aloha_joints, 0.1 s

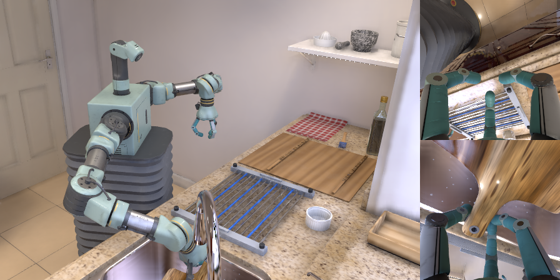R joints 59 86 -81 92 -72 61 2, 421 -464 216, 29 51 -81, -86 51 1, 25, tips 0 -43 148, 6 7 144, -5 7 144. L joints 89 41 -70 134 -125 129 113, 353 154 380, 3 -3 -100, 43 90 -2, 34, tips 0 25 133, 22 -13 133, -21 -12 132. Torso joints 370. Base. Camera 533 -1488 1128, -9 90 -42, 99 11 2
[1.554, 0.707, -1.215, 2.338, -2.182, 2.252, 1.970, 0.24, 0.000, 0.025, 0.133, 0.022, -0.013, 0.133, -0.021, -0.012, 0.132, 1.038, 1.507, -1.409, 1.608, -1.265, 1.061, 0.028, 0.18, 0.000, -0.043, 0.148, 0.006, 0.007, 0.144, -0.005, 0.007, 0.144, 0.370, 0.000, 0.000, 0.000]

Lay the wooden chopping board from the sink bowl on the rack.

[1.554, 0.709, -1.213, 2.340, -2.181, 2.252, 1.970, 0.24, 0.000, 0.025, 0.133, 0.022, -0.013, 0.133, -0.022, -0.013, 0.132, 1.067, 1.566, -1.373, 1.674, -1.242, 1.092, 0.041, 0.07, 0.000, -0.013, 0.138, -0.009, -0.007, 0.131, 0.010, -0.009, 0.131, 0.370, 0.000, 0.000, 0.000]
